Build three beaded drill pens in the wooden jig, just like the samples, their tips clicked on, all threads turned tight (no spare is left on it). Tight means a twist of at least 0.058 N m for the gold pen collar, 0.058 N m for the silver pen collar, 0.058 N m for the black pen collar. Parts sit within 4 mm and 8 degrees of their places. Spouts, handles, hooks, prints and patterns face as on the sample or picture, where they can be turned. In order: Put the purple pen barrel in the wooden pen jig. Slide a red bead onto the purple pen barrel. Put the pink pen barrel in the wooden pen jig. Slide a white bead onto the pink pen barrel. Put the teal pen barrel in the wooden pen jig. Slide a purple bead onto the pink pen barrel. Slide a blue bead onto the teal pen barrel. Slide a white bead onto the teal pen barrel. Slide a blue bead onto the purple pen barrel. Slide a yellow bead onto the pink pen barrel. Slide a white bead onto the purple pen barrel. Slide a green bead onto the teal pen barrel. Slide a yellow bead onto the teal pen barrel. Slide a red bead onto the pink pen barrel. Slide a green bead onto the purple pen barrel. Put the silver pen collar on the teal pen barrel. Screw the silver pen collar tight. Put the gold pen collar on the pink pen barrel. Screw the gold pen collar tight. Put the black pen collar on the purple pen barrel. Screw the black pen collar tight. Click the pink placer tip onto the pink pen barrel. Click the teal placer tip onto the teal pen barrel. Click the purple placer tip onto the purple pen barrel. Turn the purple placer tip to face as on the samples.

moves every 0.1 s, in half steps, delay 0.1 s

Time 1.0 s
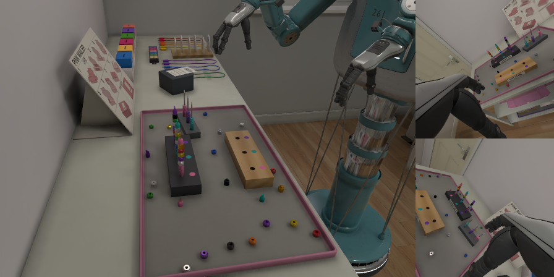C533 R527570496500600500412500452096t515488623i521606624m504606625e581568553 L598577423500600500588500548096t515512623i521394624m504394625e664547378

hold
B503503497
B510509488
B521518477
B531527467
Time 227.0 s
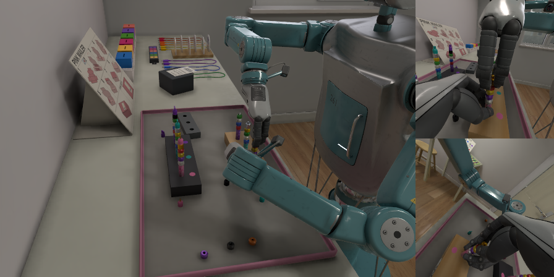C533 R537603410500600500494500400005t514536623i523552624m507560626e531559506 L536621410557567547563501422006t514464624i524445625m506442626e586610343

R498500500502542500500t503510497
R500500502502568500500
R500500502500588500500
R500500500500596500500
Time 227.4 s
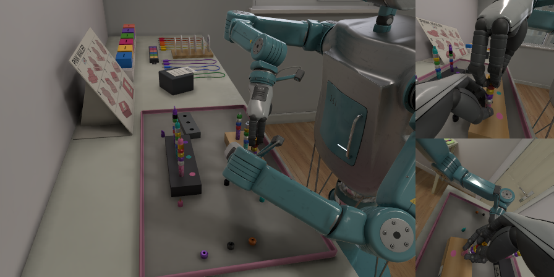C533 R537603410501600501457501410004t514536623i523551624m508560626e531555504 L536621410557567547563501422006t514464623i524444626m506442626e586610342

R498500498500584500500e506478442
R500500500500464500500t505511497i500501500m498488495
Rt506510497i500499499m498489495 L500500500m499514492
Rt502508498
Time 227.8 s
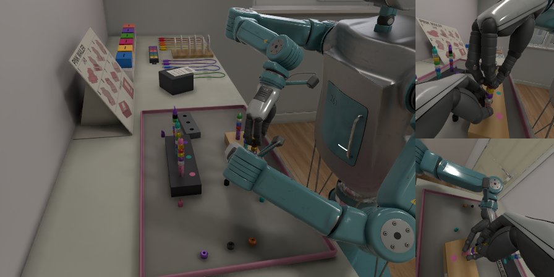C533 R537603410501600502441502419002t517538623i523551623m507559625e531552498 L536621410557567547563501422006t514463623i524443626m506441626e586610343

Rt499507498m499490496
Rt498507498i499499500
Rt498509497i499498500m499490496
R500500500498494500500t499505499i500499500m500495498
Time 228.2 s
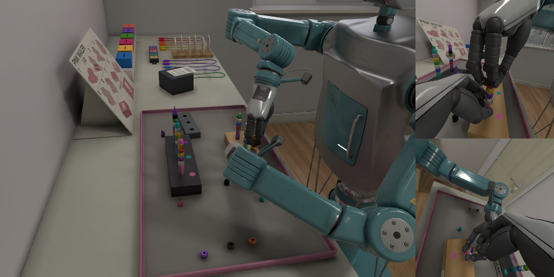C533 R537603410500600501448501415001t517538624i523551623m507559625e531553502 L536621410557567547563501422005t514463623i524443626m505442626e586610342

R502500498498484500500t501500500i501500500m500500499
R502500498498462500500t501499500i501502500m500501500 Lt505481493i497514494
R502500498498436500500t500499500i500503500m500502500
R500500498498418500500t500498500i500503500m500502500
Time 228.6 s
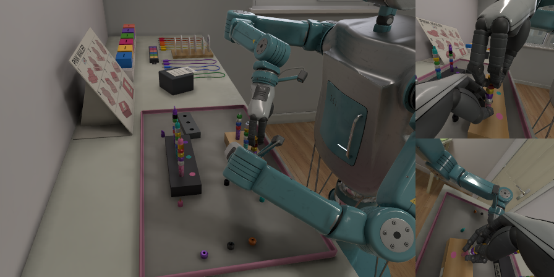C533 R537603410500600500465500406004t518537624i523551623m507560626e531555504 L536621410557567547563501422006t515464624i524444626m505443625e586610342

R500500500498412500500t500497500i500503500m500503500 L500500500
R498500500500412500500t499492500i501509501m500505500 Lm501511495
R498500500500410500500t497491500i501510502
R500500498498422500500t496492500i500508502 Lt502478491m500510495
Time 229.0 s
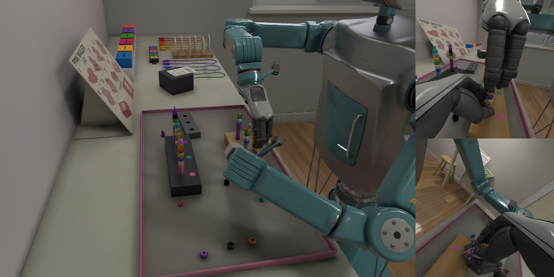C533 R537603410500600500526500403015t518531624i524558624m507564626e531561505 L536621410557567547563501422006t517465624i524444625m506444624e586610342

R502500498498446500500t498497500i500505501
R502500500500472502500t499500500
R500500500500488502500
hold
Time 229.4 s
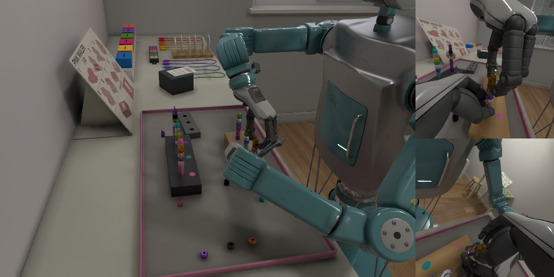C533 R537603410500600499557499418024t515527624i524565625m507566626e531565498 L536621410557567547563501422006t517465624i524445625m506444624e586610342

hold
R496500499t500502500i500497500m500496499 Lt500478491i497512495m500509496
R494500501t500504500i500495500m500494499
R494500501t500504500i500495500m500495500
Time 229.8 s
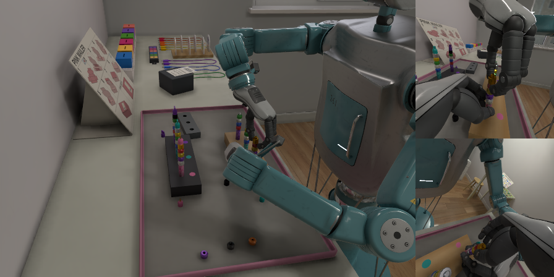C533 R537603410500600499558499418019t515529624i524563625m507563625e531566497 L536621410557567547563501422006t516465624i523444625m506444624e586610342

R498500500500502500500t500504500i500495500m500496500
Rt500503500i500495500m500496500
R500500500500502500500t500503500m500496500
R504500501500512500500t500501500i499499500m499500500
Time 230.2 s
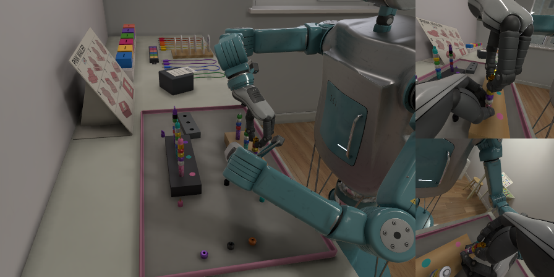C533 R536603410500600499557499418010t515532624i524557625m507558625e531566498 L536621410557567547563501422006t516465624i523444625m506444625e586610342

R506500499500530500500t501506498i499498499m499498499
R506500501502558500500t501509497i499497498m499497498e497474538
R502500500500580500500t501506498i500498499
R500500500500590500500t501506498i500497499
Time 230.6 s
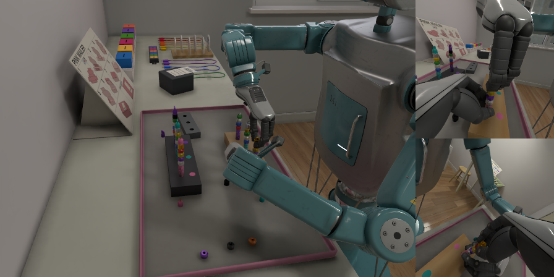C533 R537603410500600500530501405007t514535623i523556625m506558625e531563502 L536621410557567547563501422006t515465624i523445625m506444625e586610342

R500498500498592498500t503509498i499496499m500495498
R502498500498594498500t503511497m500494497
R502500500500596498500t504513496i499496498m500492496
R500500498500596500500t504513495i499495498m500491496e504468452
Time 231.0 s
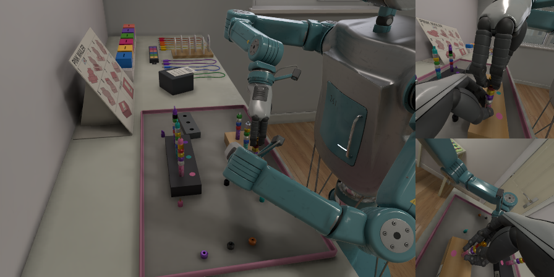C533 R537603410500600500457500409006t513536623i523554624m506559625e531553504 L536621410557567547563501422006t514464624i523444625m506442625e586610342

R500498498500598500500i499496498 Lt502479492m499512494
R500498500500598500500t505514496i499496499m499488495
R500500500500598500500e517480414
R500500500502598500500t507513496
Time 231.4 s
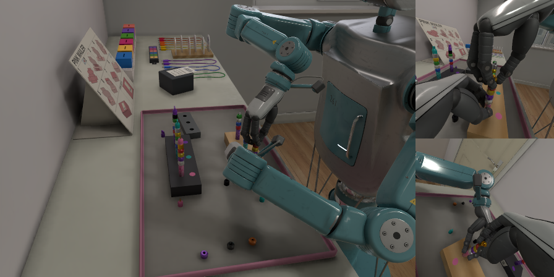C533 R537603410500600499414500449005t511537623i523553624m506560625e532550494 L536621410557567547563501422006t512463623i523444625m506441626e586610342

R500498500502598500500 Lt505481492i498512495m499514493
R502500502502598498500t509515495i499496499m499485494
R502500502502594498500e534490421 Lt507482493i498513495m499516492
R504500501502574498500
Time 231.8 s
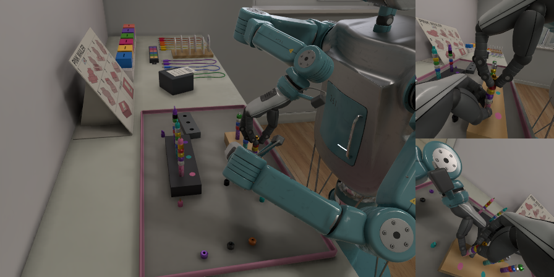C533 R537603410500600499403500524003t514537623i523550623m506560626e538548473 L536621410558567547563500422005t512463623i524444626m507441626e586610342

R502500500502550500500e521490463
R498500500500490500500i500499500m499484492e497500506 L500500500500500500500
hold
hold
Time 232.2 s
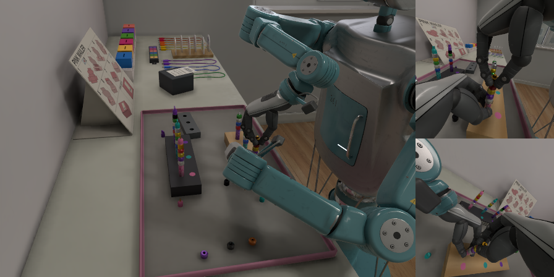C533 R537603410500600499405500531003t515537623i523550624m506559626e540547471 L536621410558567546563500422005t512463623i525444626m507441626e586610342

R502500500 L500500500
Lt507482493
Rt504511497i500500499m499488495 Lt508480493i496514494m498516492
R500500502500490500500t501504499i500500499m500496498
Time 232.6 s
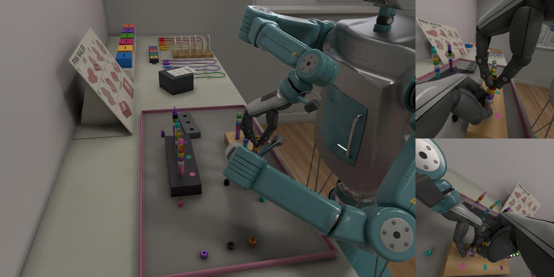C533 R537603410500600499405500531003t515537623i523550624m506560626e539547471 L536621410558567546562500422005t513463623i524444626m507441626e586610342

R499500504500474498500t500499500i500501500m500501500 Lt508479492m499517491
R499500504502442498500i500502501m500501500 Li497515494
R500500502500414500500t501498500i500503501m500501500e475492573 Lm498516492
R500500500500398500500t501498500m500501500 Lm496515493
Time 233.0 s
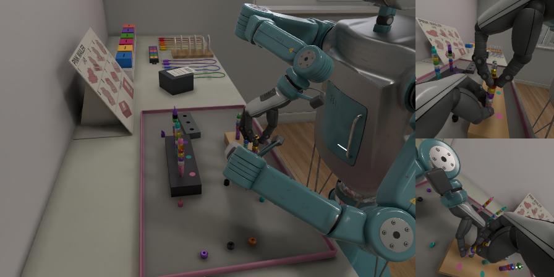C533 R537603410500600500400500502006t514535624i523551624m507562626e537546476 L536621410557567547563501422006t516464624i525444626m509443625e586610343

R502502502500394500500t500494500i501509501m500505499e475506597
R500502500500394500500t500494500i501514501m500506499 Lt504477491m499512494
R500500500498394500500i501513501m500503500e487518589
R500498500498396498500i500507501m499500500
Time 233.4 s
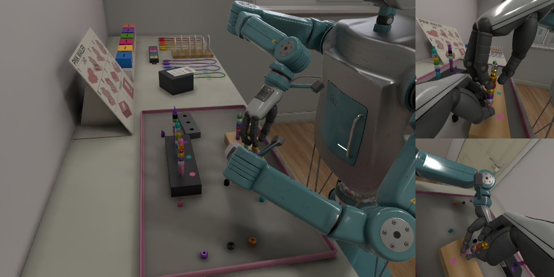C533 R537603410500600501426501433020t515530624i524562625m507567626e533547494 L536621410557567547563501422005t517465624i525445626m505445625e586610343

R500500502498398498500t501499501i500501501m500499500e497516554 Lt502479492i496512495m501510496
R498500500498402500500i500499500 Lt502483494i497510496m501507497
R498498500498408500500
R498498498498410500500 Lt501483494
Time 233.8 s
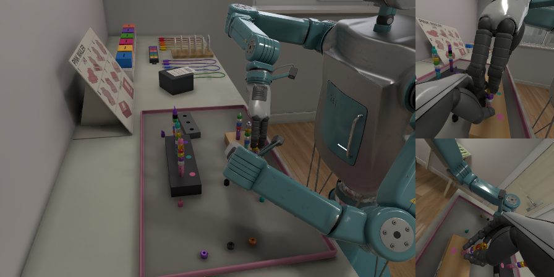C533 R537603410500600501488501401023t515528625i524565626m507566626e531551506 L536621410557567547563501422006t517465624i524445626m506444625e586610342

R498500498498406500500
R500502500500414500500 Lt501481493m499508496
R502500500500438500500 Li497511495
R502498500500464500500 Lt502480493
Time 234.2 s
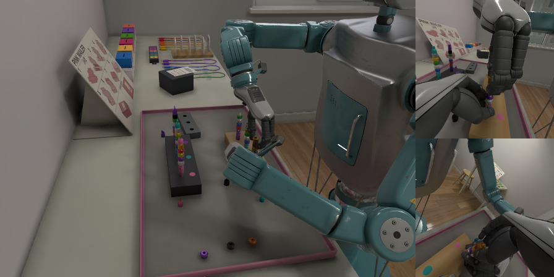C533 R537603410501600500547500412023t515528625i524565625m507566626e531561501 L536621410557567547563501422006t516465624i524445626m506444625e586610342

R500500500500484502500
Lt502479492i498512495
Lm500509496
Lt502478492
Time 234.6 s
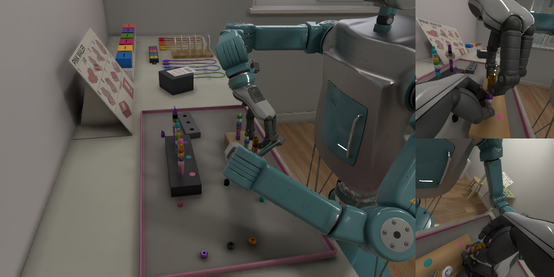C533 R537603410500600500557500418023t515528625i524565625m507566626e531562498 L536621410557567547563501422006t516465624i524445625m506444625e586610342

Rt500503500i500499500m500497500 Lt502478491i497512495m500509495
R498500502t500506500i500495500m500494500 Lt502477491
R496500501m500494500 Li497513495m499510495
R496500501t500506500i500495500m500494500 Lt502476490
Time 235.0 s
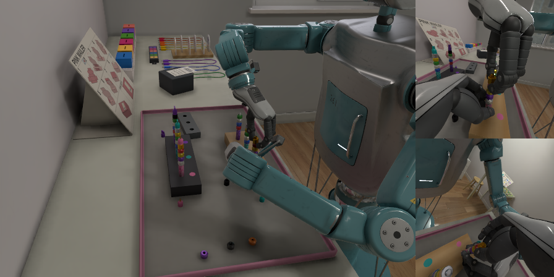C533 R537603410500600500557500418014t516532625i524561625m507561626e531562498 L536621410557567547563501422006t516465624i524445625m506444625e586610342

Rt500505500i500495500m500495500 Li497513494
Rt500503499i500499500m500498499 Lt502476490
R500500500500502500500t500509496i499497498m499496497
R502500500500512500500t501516494i499495498m499493496
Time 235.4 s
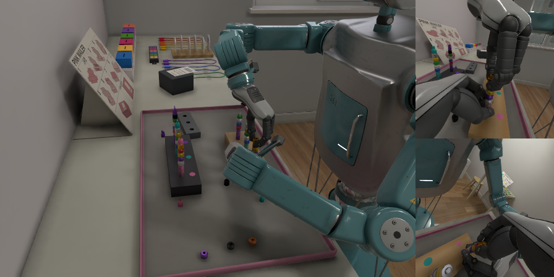C533 R536603410500600500556500417009t516535625i524558625m507559626e531562498 L536621410557567547563501422005t516465624i524445625m505444625e586610342

R504500499500524500500t501517493i499494497m499491495
R504500499500550500500t501512496i499496499m500492497
R502500498500578500500m500491496
R502498500500590500500t501512496m500490496
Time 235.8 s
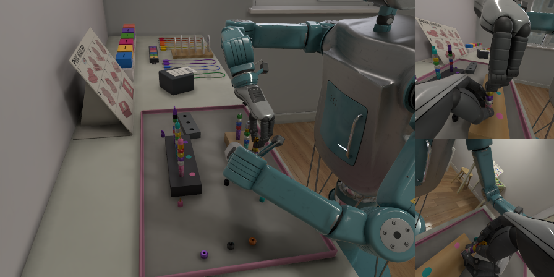C533 R537603410500600501533501406006t515537623i523556624m506560626e531561502 L536621410557567547563501422005t515465624i524446625m505444625e586610342

R502498500498588500500t502515495i499497499m499489495
R500500500498590498500t503513496i500498499m499490495e503474496 Lm500512494
R500500500500594498500m499489495
R500498500500596500500t506514495m499487494
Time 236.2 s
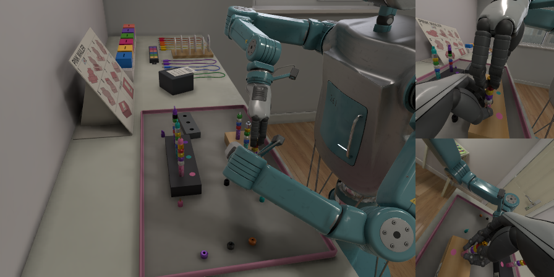C533 R537603410501600501461501408005t512538623i523554624m507561626e531552504 L536621410558567547562500422005t513464623i525445625m505442626e586610342

R500498498500596500500t507516494i499498499m499486494
R500498498500582500500t508517494i499497499m499485493
R498498500500558502500t509517494i499496499 Lt506478491i496514494m500515492
R498498502500540502500m499484493
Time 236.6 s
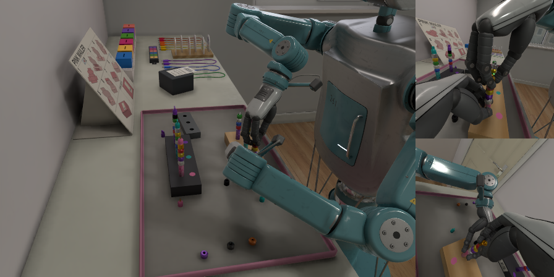C533 R537603410500600500418500442004t510539623i523554624m507561626e532549494 L536621410558567546562500422005t512463623i525445625m506441626e586610342

R500500500500500500500 L500500500500500500500
Rt511517494
Lt508479492
hold
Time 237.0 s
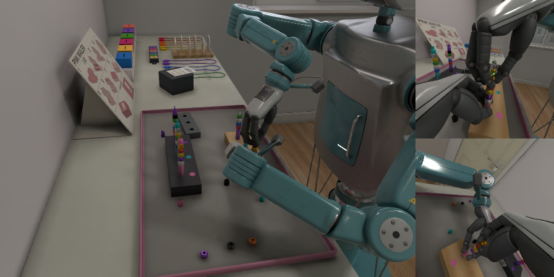C533 R537603410500600500419500442004t511538623i523554624m507561626e532549494 L536621410558567546562500422005t512463623i525445625m508441626e586610342

hold
R500500502500500500500t511517494
R502500502500490500500t506508498i499498499m499492497 Lt509477491i496516493m497517492
R501500504500474500500t499500500i500501500m500500501 Lt509477490m497517491
R501500504502448498500t500499500m500501500
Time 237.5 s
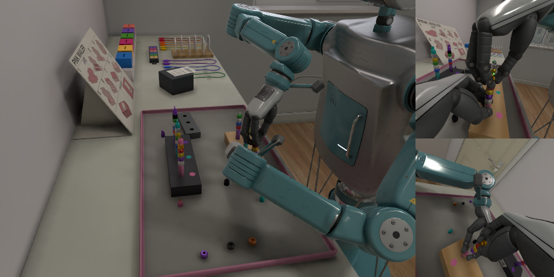C533 R537603410500600500420500440004t511538623i523554624m507561626e532549495 L536621410558567546562500422005t513463623i525445625m507441626e586610342

R502500502502422498500t501499500i500502500m500501499e495514554 Lt508476490i494517492
R500500500500410500500t502498500i500503500m500501499
R500500500498406500500t501497499i500504500m500503499
R500500500498408500500t503492500i500509501m500505499
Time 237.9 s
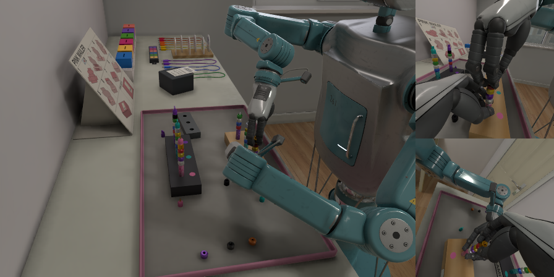C533 R537603411500600501466501406010t511535624i523556624m507564626e531553506 L536621410558567546562501422005t516464624i525446625m505444624e586610342

R498500500498410500500t503493501i500509502 Lt505476490i495515493m501512494
R498500500500408500500t503495501i500506501m499501500 Lt504479492i495514494m501510495
R500500500500408500500m499499500 Lt503482493i496512495m500509496
R502500500500428500500 Lm499508497
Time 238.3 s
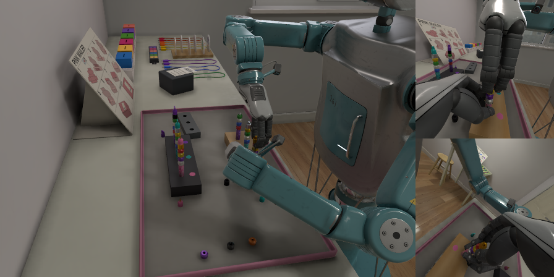C533 R537603411501600500531500405023t514528624i523565625m507567625e530562502 L536621410557567546562501422005t517465624i523445625m506444624e586610342

R502500500500454500500m500499500e502510474
R500500500500478502500t501500500
hold
hold
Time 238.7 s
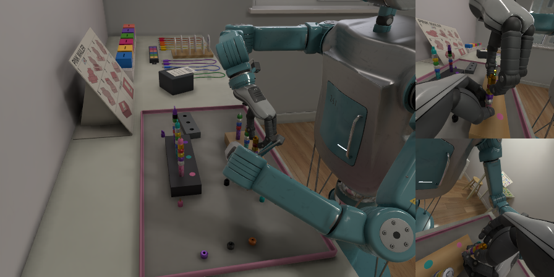C533 R537603411500600500557500418023t515528624i524565625m506566625e531563498 L536621410557567546562501422006t516465624i523445625m506444625e586610342

hold
R496500499t500501500i500499500m500498500
R492500499t500504500i500496500m500495500
Rm500495500
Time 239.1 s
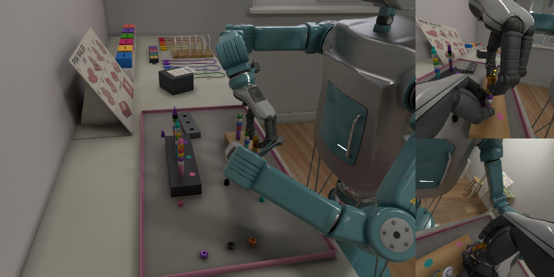C533 R537603411500600500557500418022t515528624i524565625m506566625e531563498 L536621410558567546562501422006t516465624i523445625m506445624e586610342

Rt500504500i500496500m500495500 Lt502481493
Rt500503500i500496500m500495500
R500500498500502500500t500503500i500496500m500495500
R504500501500514500500t500504500i500496500
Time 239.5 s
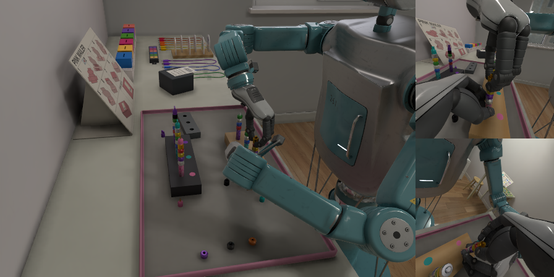C533 R536603410500600500557500418011t515533624i524559625m506558626e531563498 L536621410558567546562501422006t516465624i523445625m506445624e586610342

R508500501500530500500t500502499i500499500m500498499
R506500503500556500500t501509497i499498499m500496498
R502500500500580500500t502515495i499495498m499493496
R502500500500592500500t503517494i499494497m499492495e504442535 Lt502478491m500509496
